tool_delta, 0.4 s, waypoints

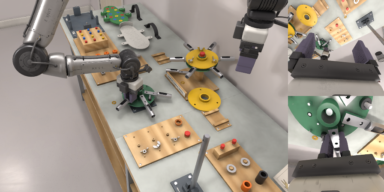R -54 697 743, 0 100 -2, 82 -1 -58, 18. L 281 381 566, 0 100 0, -37 0 -93, 94. Base. Camera 756, 0 68 73, 100 0 0

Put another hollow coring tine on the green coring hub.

R500500502500500500482 L500500500 B500500500
